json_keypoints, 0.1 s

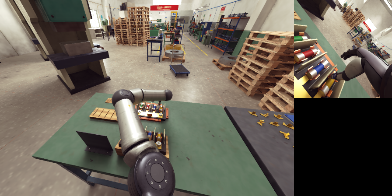R 77 -711 942, 10 -17 -98, 20 -96 18, 58, tips 13 5 105, 19 74 106, 5 78 105, -9 33 56. Base. Head -80 38. Camera 64 -89 1456, 14 -78 -62, -98 -17 0
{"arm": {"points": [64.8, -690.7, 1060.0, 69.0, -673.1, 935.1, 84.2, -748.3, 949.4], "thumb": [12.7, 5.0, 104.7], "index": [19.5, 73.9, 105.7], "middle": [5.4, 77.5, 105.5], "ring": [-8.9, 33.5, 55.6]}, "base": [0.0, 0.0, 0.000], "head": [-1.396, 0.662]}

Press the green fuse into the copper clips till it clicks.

{"arm": {"points": [133.3, -682.8, 1064.9, 135.0, -661.9, 943.3, 141.6, -718.3, 947.0], "thumb": [12.6, 15.1, 104.7], "index": [19.6, 63.2, 105.6], "middle": [5.4, 65.3, 105.5], "ring": [-8.8, 33.5, 55.5]}, "base": [0.1, 0.2, 0.000]}
